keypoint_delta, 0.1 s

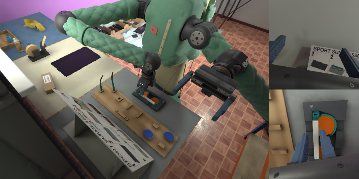R 80 659 561, -9 100 -1, 52 6 85, 23. L 176 326 246, -71 9 -70, -70 0 71, 110. Camera 719, 3 75 66, 100 -5 0

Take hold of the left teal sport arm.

R495495511490496491478500497 L500500500500500500500500500
